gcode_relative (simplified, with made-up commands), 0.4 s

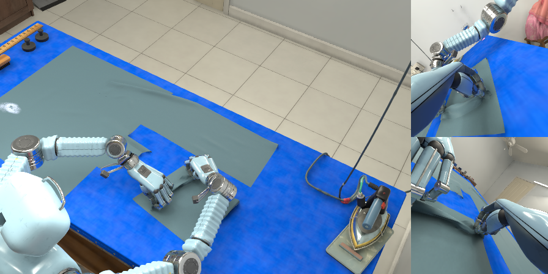R 730 -108 32, 12 19 -97, 54 81 22, 0, tips 17 84 124, 24 94 126, 6 97 127, -11 94 123, -28 97 106. L 547 -67 33, 0 -2 -100, -5 100 -2, 0, tips 16 -83 125, 24 -97 126, 6 -98 126, -11 -96 122, -28 -99 106. Camera -271 -700 1478, 60 33 -73, 53 -84 5

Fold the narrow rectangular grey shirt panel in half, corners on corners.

T1 G91 G1 X3.1 Y15.0 Z-13.3 A-10.4 B6.4 C-0.5 S0.2
T2 G91 G1 X1.7 Y13.7 Z-12.6 A0.0 B0.0 C0.0 S0.5
